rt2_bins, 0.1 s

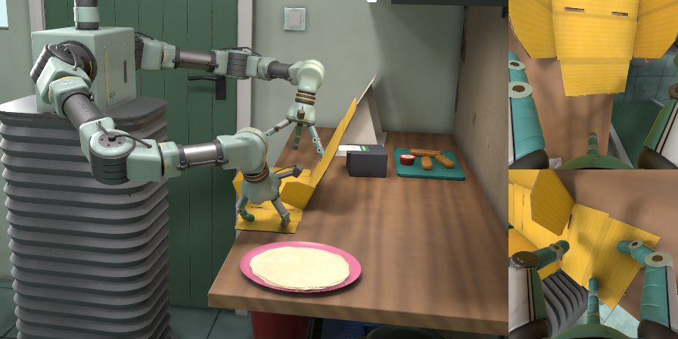R 566 -204 32, 12 60 -79, -14 -78 -62, 80, tips 0 -48 147, 41 24 146, -41 24 146. L 558 244 65, -16 -22 -96, -81 -53 25, 142, tips 0 109 127, 92 -53 133, -92 -54 133. Base. Camera 808 -1656 558, -18 94 -28, 98 20 2

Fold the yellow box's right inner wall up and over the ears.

0 128 128 128 128 128 128 85 128 128 128 128 128 128 128 128 128 129 126 123 128 128 128 0 128 128 128 128 128 128 128 128 128 128 128 128
